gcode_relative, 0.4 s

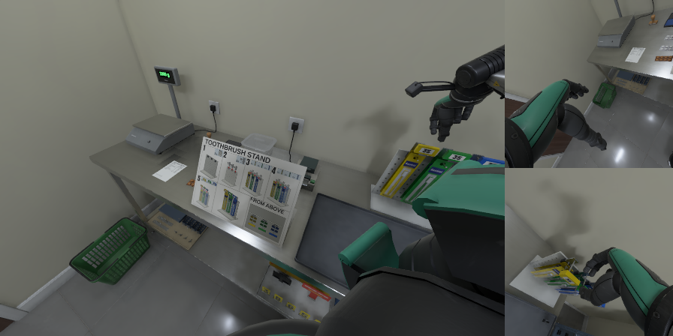R 176 -756 364, -27 -21 -94, 51 -86 4, 28, tips 15 25 124, 24 68 125, 6 69 125, -10 40 66, -22 39 60. L 458 292 485, 0 1 -100, -100 0 0, 96, tips 15 12 123, 21 -106 124, 4 -106 125, -13 -107 122, -28 -104 102. Base. Head -31 39. Camera 74 -45 604, 66 -41 -63, -52 -85 0

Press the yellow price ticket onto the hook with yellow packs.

T1 G91 G1 X9.1 Y-15.0 Z49.2 A0.0 B0.0 C0.0 S28.8
